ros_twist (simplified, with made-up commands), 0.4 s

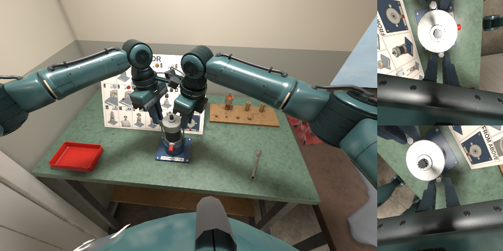R 504 58 1006, 5 14 -99, 93 -38 0, 18. L 512 152 1004, -6 -14 -99, -93 38 1, 11. Base. Head 6 46. Camera 110 9 1398, 69 7 -72, 11 -99 0

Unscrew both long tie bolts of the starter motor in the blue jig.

right_twist: {linear: {x: 0.013, y: -0.003, z: -0.001}, angular: {x: 0.01, y: 0.00, z: 1.29}}
right_gripper: {position: 0.000}
left_twist: {linear: {x: -0.014, y: 0.003, z: -0.001}, angular: {x: 0.00, y: -0.01, z: 1.30}}
left_gripper: {position: 0.005}
cmd_vel: {linear: {x: 0.000, y: 0.000}, angular: {z: 0.000}}
head: {pan: 0.00, tilt: 0.00}
